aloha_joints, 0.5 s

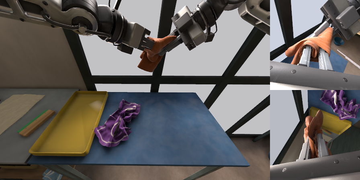R joints 101 47 -72 95 115 -71 116, 488 -95 378, 24 68 -70, -82 -24 -52, 13. L joints 139 30 -120 112 -88 12 -140, 464 -58 397, 48 -78 -41, -85 -53 1, 19. Torso joints 378. Base. Head 0 39. Camera 125 0 482, 78 0 -63, 0 -100 0
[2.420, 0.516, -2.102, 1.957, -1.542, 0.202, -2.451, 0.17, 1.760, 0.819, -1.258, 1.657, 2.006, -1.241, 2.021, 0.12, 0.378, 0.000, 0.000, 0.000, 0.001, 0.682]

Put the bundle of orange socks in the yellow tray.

[2.437, 0.658, -2.047, 2.038, -1.418, 0.291, -2.606, 0.18, 1.722, 0.845, -1.253, 1.612, 2.013, -1.258, 1.940, 0.07, 0.378, 0.000, 0.000, 0.000, 0.000, 0.681]
